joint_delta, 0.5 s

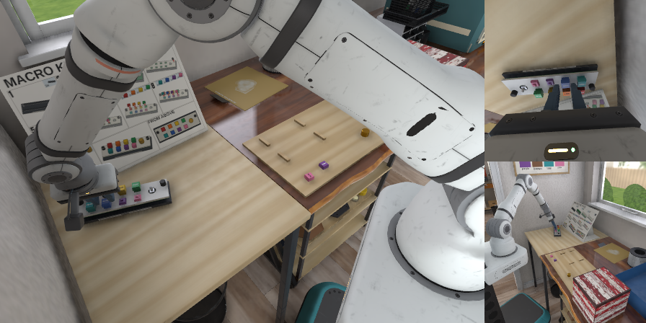R joints -21 51 87 -36 37 -86, 696 155 61, 29 -27 -92, 70 71 1, 22. Torso joints 483. Base. Camera 202 366 577, 37 -61 -70, -87 -49 -4

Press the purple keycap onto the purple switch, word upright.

R525453569541530612506 B500500500
